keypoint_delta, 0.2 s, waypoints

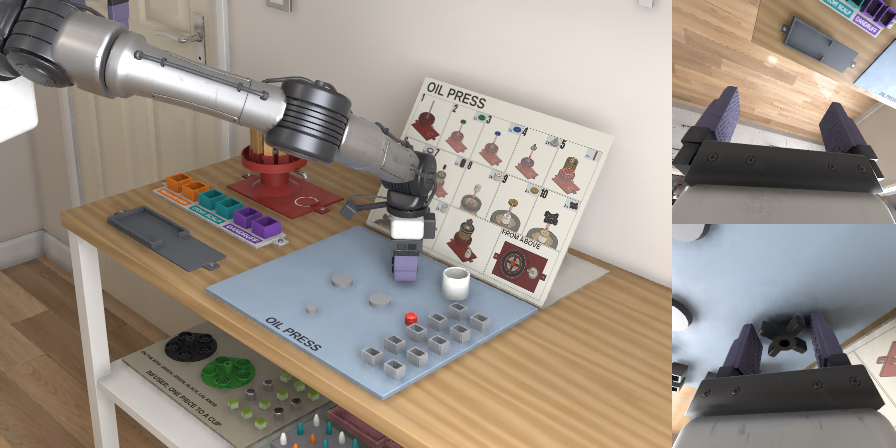R 123 811 1516, 0 100 0, 4 0 100, 58. L -421 449 1751, 0 100 0, 83 0 -56, 94. Base. Camera 837, 0 44 90, 100 -1 0

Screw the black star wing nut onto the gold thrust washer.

R499500500503500540500500460 L500500500 B500500500
